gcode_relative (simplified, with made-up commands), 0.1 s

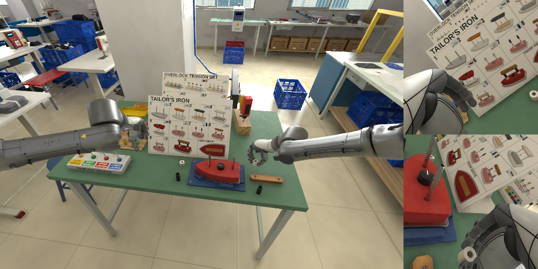R 721 -161 56, 0 0 -100, 64 76 0, 15, tips 16 34 134, 26 66 135, 7 65 135, -11 46 60. L 629 330 202, 0 0 -100, -100 0 0, 52, tips 13 -17 134, 26 -85 135, 7 -85 135, -11 -43 71. Base. Head 8 40. Camera 140 13 690, 76 11 -65, 14 -99 0

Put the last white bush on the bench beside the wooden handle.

T1 G91 G1 X0.5 Y0.6 Z-10.9 A0.0 B0.0 C0.0 S0.2
